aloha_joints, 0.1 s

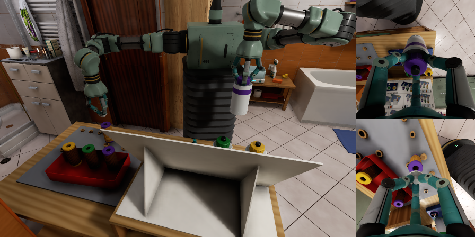R joints 93 97 -95 110 -126 108 53, 306 -554 188, -1 0 -100, -26 97 0, 10, tips 0 -12 146, 12 7 146, -11 6 146. L joints 104 25 -76 121 -112 124 157, 356 71 353, -1 0 -100, -19 98 0, 38, tips 0 26 144, 23 -12 145, -26 -13 145. Torso joints 434. Base. Camera 1042 -192 626, -83 0 -55, 1 100 -2
[1.820, 0.440, -1.323, 2.117, -1.946, 2.172, 2.741, 0.26, 0.000, 0.026, 0.144, 0.023, -0.012, 0.145, -0.026, -0.013, 0.145, 1.631, 1.690, -1.664, 1.914, -2.194, 1.878, 0.931, 0.07, 0.000, -0.012, 0.146, 0.012, 0.007, 0.146, -0.011, 0.006, 0.146, 0.434, 0.000, 0.000, 0.000]

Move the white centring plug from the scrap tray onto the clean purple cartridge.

[1.821, 0.439, -1.322, 2.117, -1.946, 2.173, 2.741, 0.16, -0.001, 0.000, 0.132, -0.012, 0.002, 0.122, 0.017, 0.009, 0.109, 1.620, 1.690, -1.687, 1.911, -2.182, 1.834, 0.951, 0.00, 0.000, 0.003, 0.138, -0.008, -0.004, 0.134, 0.009, -0.005, 0.133, 0.434, 0.000, 0.000, 0.000]
